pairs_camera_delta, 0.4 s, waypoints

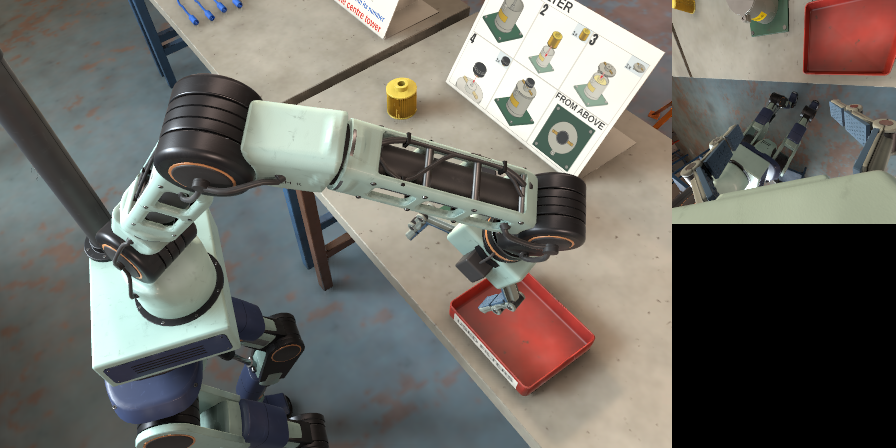R 168 67 870, -20 28 94, 70 71 -6, 138. Base. Camera 995, -10 -59 -80

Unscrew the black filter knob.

position x=+75 y=-105 z=+78 rotation rx=-15.6 ry=+7.6 rz=-2.7
